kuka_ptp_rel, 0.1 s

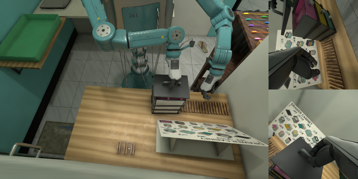R joints 81 -5 -87 81 41 -95 94, 486 88 286, 0 1 -100, 98 -19 0, 5, tips 16 36 124, 21 56 125, 4 55 125. L joints 35 46 -41 93 47 -58 -41, 526 316 152, 30 41 -86, -48 84 24, 17, tips 15 -31 125, 21 -62 126, 4 -62 125. Torso joints 419. Base. Camera 817 -117 878, -48 2 -88, 15 99 -6

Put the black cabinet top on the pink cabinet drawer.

R: PTP_REL {A1 -0.15, A2 -0.05, A3 -0.08, A4 -0.12, A5 -0.14, A6 0.11, A7 0.02}
R: GRIP(0.0)
L: GRIP(17.1)
